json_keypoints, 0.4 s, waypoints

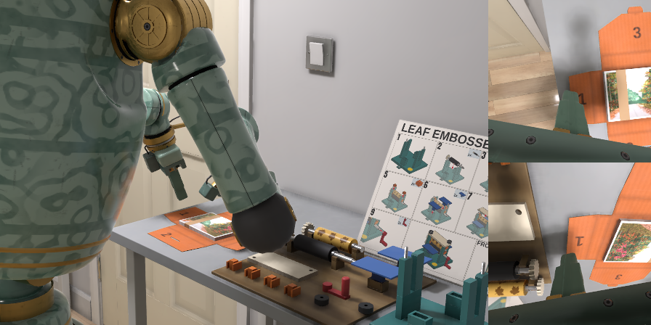R 402 -240 44, 34 -7 -94, 15 99 -2, 0. L 511 -10 43, 27 -21 -94, -68 -73 -4, 0. Camera -857 -823 558, 87 42 -27, 44 -90 1
{"right": {"points": [361.7, -231.5, 156.9, 400.4, -250.2, 44.4, 403.4, -230.5, 43.9]}, "left": {"points": [478.3, 14.9, 155.6, 503.9, -17.2, 42.4, 517.6, -2.6, 43.1]}}

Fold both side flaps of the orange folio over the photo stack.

{"right": {"points": [355.5, -246.2, 132.0, 394.1, -265.1, 19.5, 397.1, -245.3, 18.9]}, "left": {"points": [483.8, 24.2, 131.3, 509.3, -8.1, 18.2, 523.1, 6.7, 18.9]}}
